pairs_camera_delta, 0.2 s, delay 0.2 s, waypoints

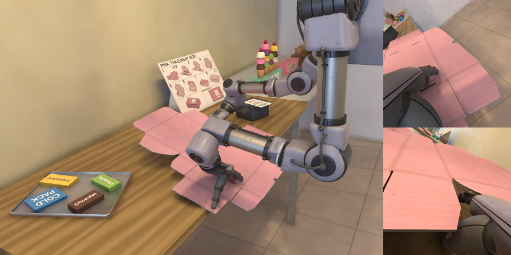R 95 56 1514, -11 96 26, -84 5 -53, 0, tips 33 78 96, 30 140 100, 5 40 63, -11 37 59, -27 36 54. L 101 213 1093, 2 94 33, -54 29 -79, 96, tips 19 26 117, 30 -140 101, 5 -152 103, -20 -144 98, -44 -120 88. Base. Camera 1387, -6 -93 -37

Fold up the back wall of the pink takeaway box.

R: position x=-15 y=-9 z=+8 rotation rx=+0.2 ry=+0.0 rz=+0.1 index index_x=+0 index_y=+0 index_z=-1 middle middle_x=+0 middle_y=-1 middle_z=+1 ring ring_x=+0 ring_y=+0 ring_z=+0 little little_x=-1 little_y=+0 little_z=+0 | L: position x=-30 y=+0 z=+21 rotation rx=-0.5 ry=-3.0 rz=+2.6 thumb thumb_x=-8 thumb_y=+1 thumb_z=-2 index index_x=+0 index_y=-1 index_z=-1 middle middle_x=+0 middle_y=+12 middle_z=+11 ring ring_x=+1 ring_y=+7 ring_z=+8 little little_x=+0 little_y=+0 little_z=+0 | base forward=+1 left=+0 turn_left=+0.0
